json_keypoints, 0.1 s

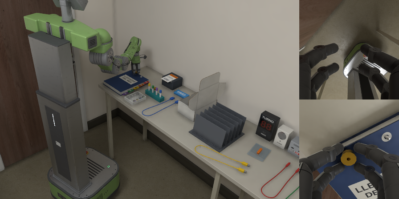R 637 -9 51, 0 0 -100, -62 -78 0, 15, tips 19 -15 147, 18 15 147, -18 15 146, -18 -16 147. L 328 446 68, 0 0 -100, 53 -85 0, 33, tips 18 25 147, 18 -25 147, -18 -25 147, -18 25 147. Base. Camera -1047 -1337 1198, 68 48 -55, 59 -81 2
{"right": {"points": [636.5, -9.2, 170.7, 647.5, 4.5, 50.8, 626.0, -22.8, 50.7], "thumb": [18.8, -15.5, 146.5], "index": [18.4, 15.3, 146.7], "middle": [-18.4, 15.3, 146.4], "ring": [-18.4, -15.7, 146.7]}, "left": {"points": [328.3, 446.1, 188.3, 341.8, 423.4, 68.3, 313.7, 468.8, 68.4], "thumb": [18.4, 24.8, 146.9], "index": [18.4, -24.7, 146.5], "middle": [-18.4, -24.7, 146.5], "ring": [-18.4, 24.7, 146.5]}, "base": [0.0, 0.0, 0.000]}

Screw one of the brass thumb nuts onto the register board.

{"right": {"points": [636.4, -9.2, 170.8, 645.6, 2.1, 50.8, 627.7, -20.5, 50.8], "thumb": [18.8, -11.5, 146.5], "index": [18.4, 11.3, 146.7], "middle": [-18.4, 12.3, 146.4], "ring": [-18.4, -11.7, 146.7]}, "left": {"points": [328.3, 446.0, 188.3, 341.8, 423.3, 68.3, 313.7, 468.8, 68.4], "index": [18.4, -25.0, 146.6], "middle": [-18.4, -25.0, 146.6], "ring": [-18.4, 25.1, 146.6]}, "base": [-0.1, -0.2, 0.000]}
